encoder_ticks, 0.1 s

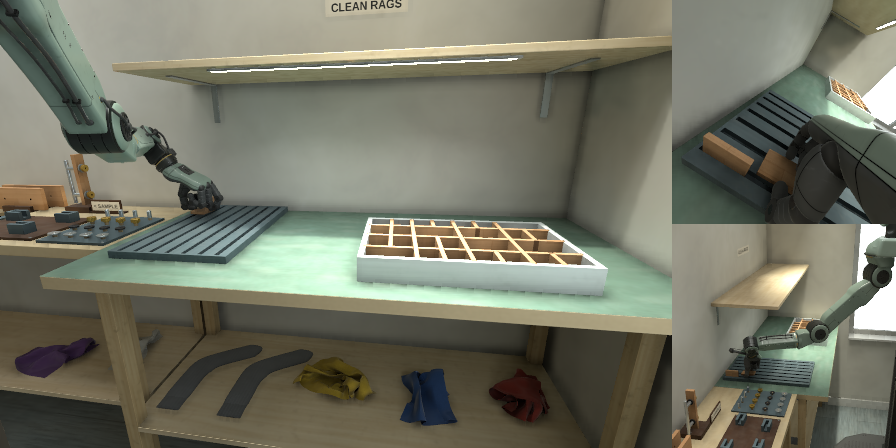R joints -26 43 47 -37 -98 114, 717 161 29, 14 0 -99, 5 -100 1, 23, tips 22 27 128, 22 86 130, 8 52 85, -13 48 75. Torso joints 650. Base. Camera -255 -464 295, 94 19 -28, 19 -98 -2
1752,2535,2581,1623,937,3340,23,22,27,128,22,86,130,8,52,85,-13,48,75,650,0,0,2048

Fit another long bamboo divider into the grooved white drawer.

1752,2533,2604,1621,921,3327,7,22,30,128,22,82,129,8,52,81,-13,48,72,650,0,0,2048
